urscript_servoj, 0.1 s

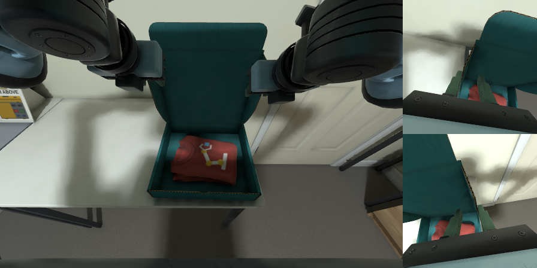R joints 146 42 -90 125 67 -86 82, 541 -145 237, 70 3 -71, 4 -100 0, 36. L joints 149 37 -88 121 70 -88 82, 543 120 265, 71 -2 -70, -4 -100 -1, 36. Torso joints 276. Base. Head 0 49. Camera 231 0 424, 66 0 -75, 0 -100 0
servoj([2.5563, 0.7338, -1.5641, 2.1887, 1.1732, -1.5019, 1.4289]) # right
rq_move(171) # right
servoj([2.5985, 0.6430, -1.5329, 2.1171, 1.2161, -1.5433, 1.4375]) # left
rq_move(171) # left
set_torso([0.276])
set_base([0.000, 0.000, 0.0000])
set_head([-0.0004, 0.8501])

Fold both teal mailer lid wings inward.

servoj([2.5612, 0.7418, -1.5547, 2.2128, 1.2094, -1.5180, 1.4402]) # right
rq_move(180) # right
servoj([2.6170, 0.6623, -1.4965, 2.1137, 1.2717, -1.5255, 1.3507]) # left
set_base([0.000, 0.000, 0.0001])
